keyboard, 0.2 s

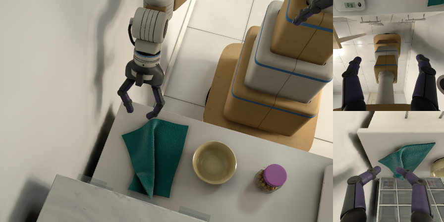R -77 824 321, -15 86 -50, 94 -2 -33, 35, tips 0 -26 146, 0 25 146. L 327 583 398, 0 100 0, -95 0 30, 126, tips 0 75 146, 0 -74 147. Camera 1700, -1 93 36, 100 1 0

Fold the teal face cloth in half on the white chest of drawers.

R> a11 f19 s23 i1 e1 x1
